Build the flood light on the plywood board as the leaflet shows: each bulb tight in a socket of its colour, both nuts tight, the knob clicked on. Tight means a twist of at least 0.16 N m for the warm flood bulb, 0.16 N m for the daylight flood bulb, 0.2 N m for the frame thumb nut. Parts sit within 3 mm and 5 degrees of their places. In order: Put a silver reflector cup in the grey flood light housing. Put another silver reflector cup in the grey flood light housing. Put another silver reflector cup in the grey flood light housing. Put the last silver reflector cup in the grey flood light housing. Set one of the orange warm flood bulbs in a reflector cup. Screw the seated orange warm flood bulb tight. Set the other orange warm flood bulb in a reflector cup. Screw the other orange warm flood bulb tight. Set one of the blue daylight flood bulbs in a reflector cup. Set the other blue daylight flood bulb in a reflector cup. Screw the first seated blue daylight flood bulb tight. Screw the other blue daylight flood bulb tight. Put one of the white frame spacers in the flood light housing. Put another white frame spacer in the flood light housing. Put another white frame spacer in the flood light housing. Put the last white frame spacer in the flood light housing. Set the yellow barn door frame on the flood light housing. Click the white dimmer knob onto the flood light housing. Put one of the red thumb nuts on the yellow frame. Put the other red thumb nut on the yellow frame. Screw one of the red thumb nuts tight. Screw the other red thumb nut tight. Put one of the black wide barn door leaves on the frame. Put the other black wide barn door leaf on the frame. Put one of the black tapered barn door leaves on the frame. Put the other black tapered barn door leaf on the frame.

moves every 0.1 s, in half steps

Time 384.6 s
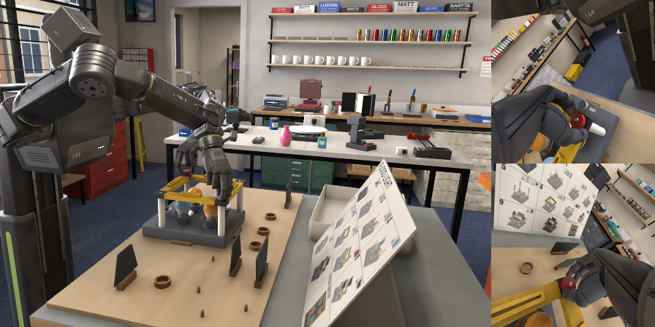C515 R487579472500600500538500408017t511524604i520554605m504553605r491536547l482535543e418505456 L458579524500600500563500578033t514484604i520438605m505439606r492466551l482467546e454529611

L499498501500448500500r500500502l501501502
L497498500500450500500r499500503l500500503
L497498500500464500500l500500502
L497498500r500500502
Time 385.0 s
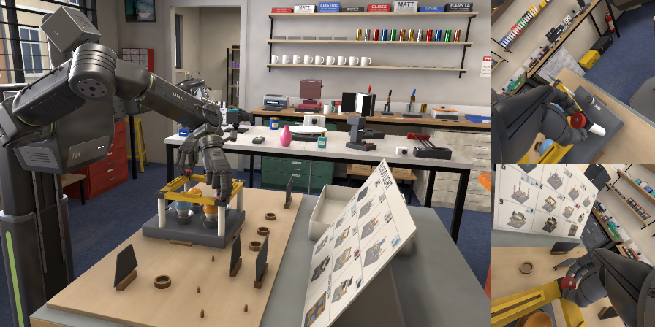C515 R487579472500600500538500408017t511524604i520554605m504553605r491536547l482535543e418505456 L458579524500600500539500592032t513483604i520438605m505438606r491466554l482467549e452526616

Lr500500501
hold
hold
L497500500499502499500t500497500i500503500m500503500
L497500500499504499500t500495500i500505500m500506500e500494497
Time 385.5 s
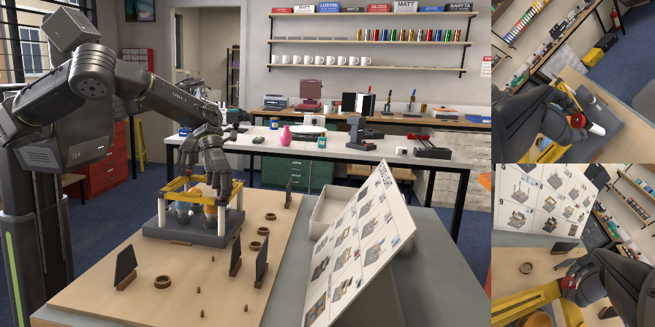C515 R487579472500600500538500408017t511524604i520554605m504553605r491536547l482535543e418505456 L458579524500600500537500593031t513483604i520439605m505439606r492466555l482467550e452525616

L499500501500504500500i500505500e501498496
Rt510527488 L499500501500504500500t499496500i500505500m500506500
L497500500500504500500t499496500i500505500m500506500
L497500500500504500500t500496500i500503500m500501500
